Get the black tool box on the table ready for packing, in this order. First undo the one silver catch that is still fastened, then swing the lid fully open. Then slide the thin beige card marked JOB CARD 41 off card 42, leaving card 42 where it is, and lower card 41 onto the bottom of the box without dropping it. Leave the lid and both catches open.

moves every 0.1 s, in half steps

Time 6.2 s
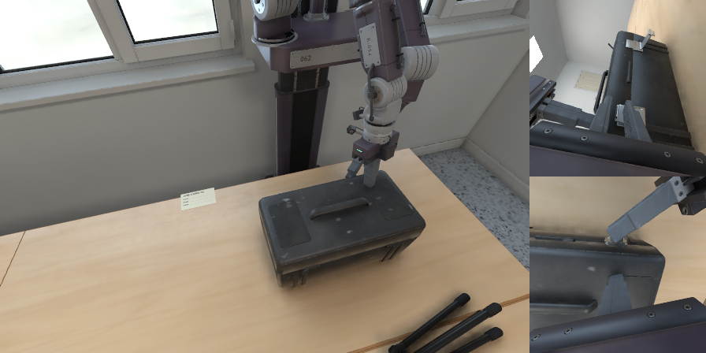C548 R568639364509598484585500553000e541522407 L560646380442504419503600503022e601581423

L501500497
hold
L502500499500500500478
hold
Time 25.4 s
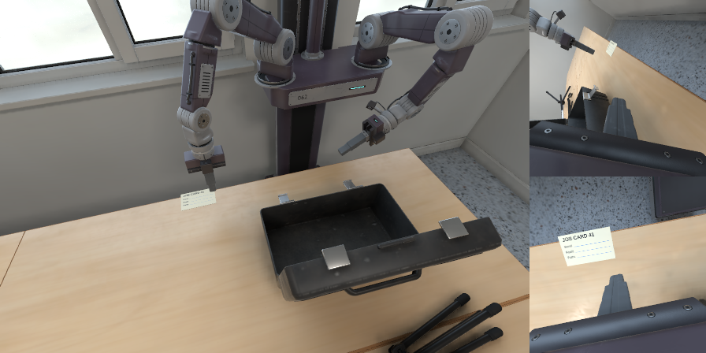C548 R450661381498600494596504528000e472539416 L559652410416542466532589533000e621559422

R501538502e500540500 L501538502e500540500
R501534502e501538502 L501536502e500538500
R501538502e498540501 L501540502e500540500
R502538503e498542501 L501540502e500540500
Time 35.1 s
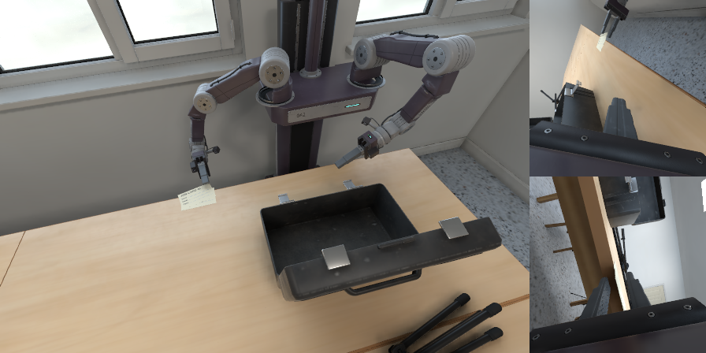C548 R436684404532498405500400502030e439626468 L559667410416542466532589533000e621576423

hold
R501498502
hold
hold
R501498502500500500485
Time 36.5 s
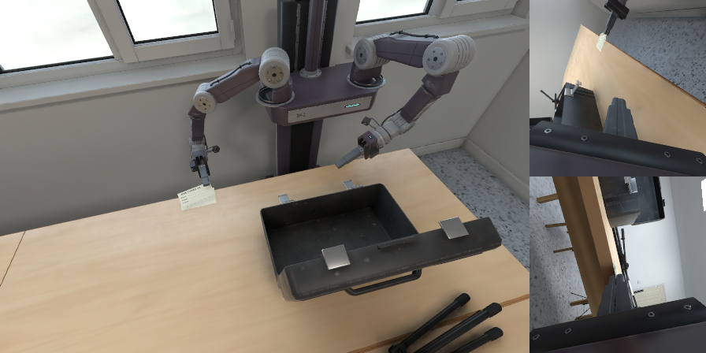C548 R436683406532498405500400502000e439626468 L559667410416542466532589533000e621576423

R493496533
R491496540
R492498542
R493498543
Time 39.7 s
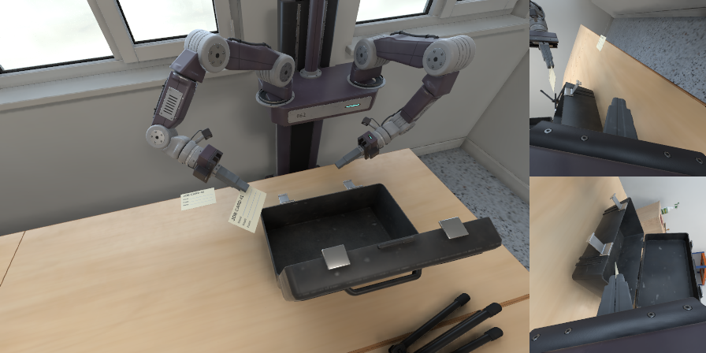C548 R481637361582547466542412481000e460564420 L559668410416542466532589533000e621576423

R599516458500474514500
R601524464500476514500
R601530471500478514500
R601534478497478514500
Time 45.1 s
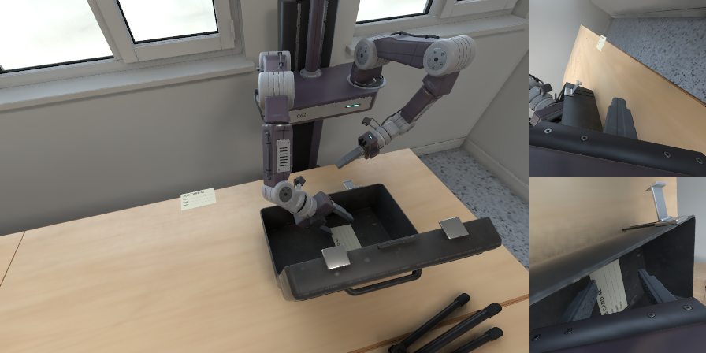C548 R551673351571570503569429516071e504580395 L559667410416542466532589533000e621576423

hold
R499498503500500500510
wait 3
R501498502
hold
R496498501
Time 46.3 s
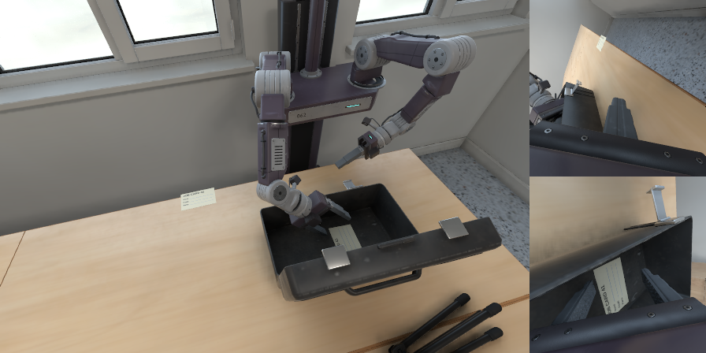C548 R547670351571570503569429516081e501578395 L559667410416542466532589533000e621576423

R471428500
R475412502
R479398502
R481390501
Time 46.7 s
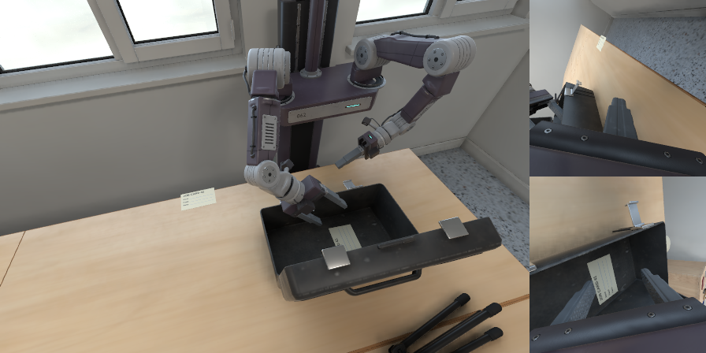C548 R542655350571570503569429516081e498566400 L559667410416542466532589533000e621576423

R482388502
R482388502
R482388502
R485412503
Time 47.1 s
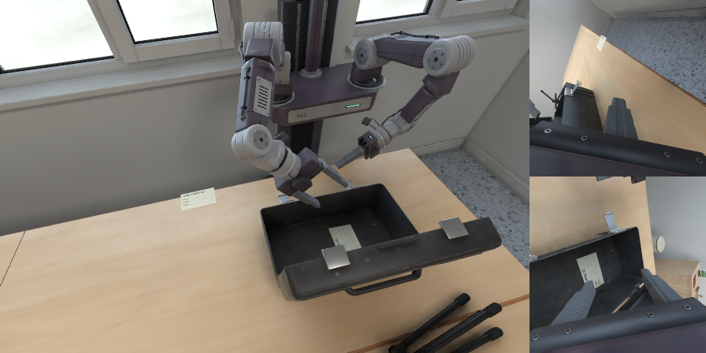C548 R537628350571570503569430516081e497556407 L559667410416542466532589533000e621576423

R494456502
hold
hold
hold
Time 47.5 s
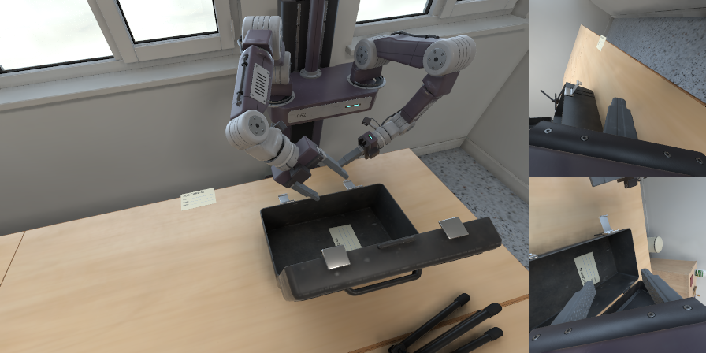C548 R536623350571570503569429516081e497554408 L559668410416542466532589533000e621576423

R501498504
hold
hold
hold
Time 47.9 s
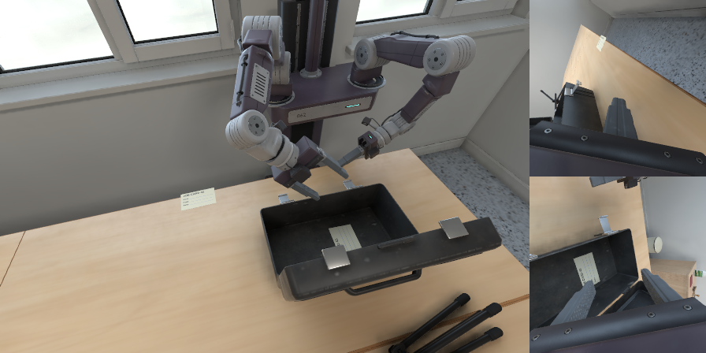C548 R536623351571570503569429516081e497554408 L559667410416542466532589533000e621576423

hold
hold
hold
hold
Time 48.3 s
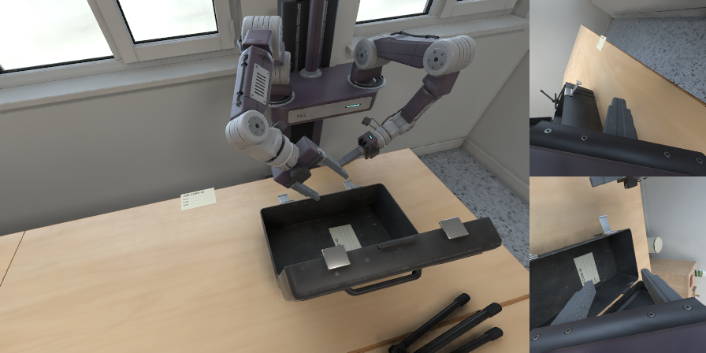C548 R536623350571570503569429516081e497554408 L559667410416542466532589533000e621576423

hold
hold
hold
hold
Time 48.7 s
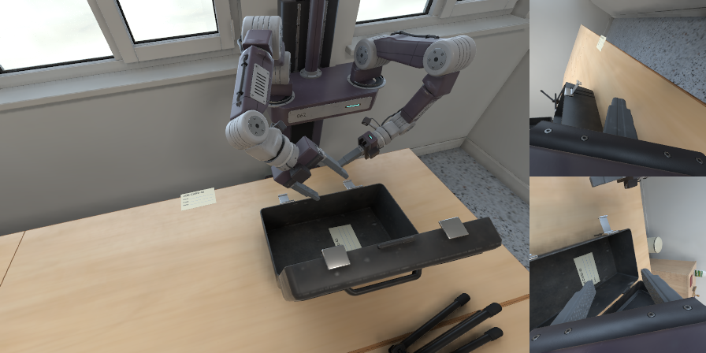C548 R536623350571570503569429516081e497554408 L559667410416542466532589533000e621576423

done
